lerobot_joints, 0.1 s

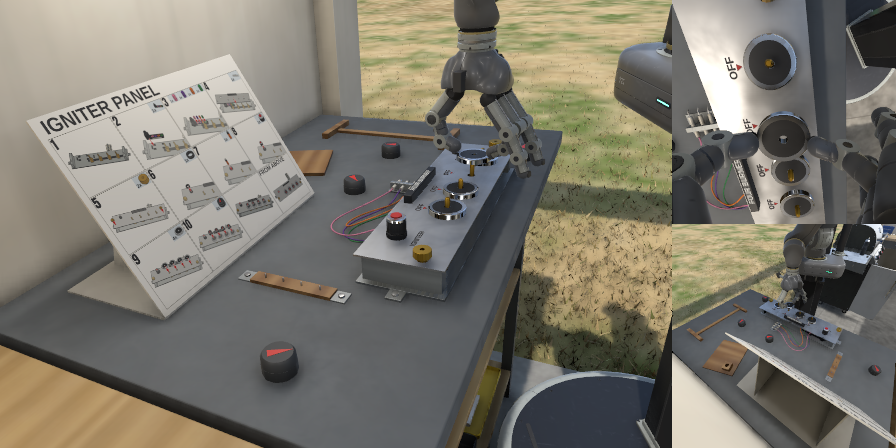R joints -38 33 -62 142 46 42 135, 366 -104 90, -1 1 -100, -80 59 2, 48, tips 0 -37 159, 30 100 174, 0 34 161, -30 101 174. Torso joints 827. Base. Camera 538 795 428, 8 -89 -46, -100 -5 -8
{"j1.pos": -38.4, "j2.pos": 33.4, "j3.pos": -62.3, "j4.pos": 142.2, "j5.pos": 46.0, "j6.pos": 41.9, "j7.pos": 134.6, "grip.pos": 31, "thumb_x.pos": 0.0, "thumb_y.pos": -37.3, "thumb_z.pos": 158.9, "index_x.pos": 30.3, "index_y.pos": 100.4, "index_z.pos": 174.0, "middle_x.pos": 0.0, "middle_y.pos": 33.9, "middle_z.pos": 160.8, "ring_x.pos": -30.3, "ring_y.pos": 100.6, "ring_z.pos": 173.8, "t1.pos": 827.2, "forward.pos": 0.0, "left.pos": 0.0, "turn_left.pos": 0.0}

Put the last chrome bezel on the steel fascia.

{"j1.pos": -38.3, "j2.pos": 33.4, "j3.pos": -62.2, "j4.pos": 142.4, "j5.pos": 46.4, "j6.pos": 41.5, "j7.pos": 134.4, "grip.pos": 21, "thumb_x.pos": 0.0, "thumb_y.pos": -32.9, "thumb_z.pos": 157.5, "index_x.pos": 30.3, "index_y.pos": 100.8, "index_z.pos": 173.4, "middle_x.pos": 0.0, "middle_y.pos": 28.1, "middle_z.pos": 158.5, "ring_x.pos": -30.3, "ring_y.pos": 101.0, "ring_z.pos": 173.3, "t1.pos": 827.1, "forward.pos": 0.0, "left.pos": 0.0, "turn_left.pos": 0.0}
